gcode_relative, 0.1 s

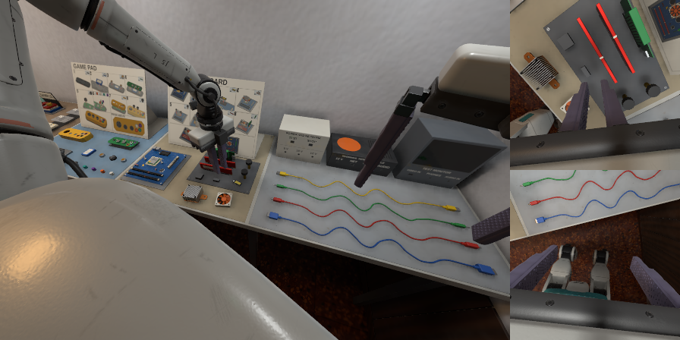R 370 -46 298, 0 0 -100, 0 -100 0, 128. L 388 399 72, -1 0 -100, 100 -3 -1, 22. Head 38 46. Camera 133 49 495, 54 42 -72, 61 -79 0

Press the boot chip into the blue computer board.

T2 G91 G1 X5.2 Y-14.8 Z-2.9 A0.0 B0.0 C3.4 S21.9
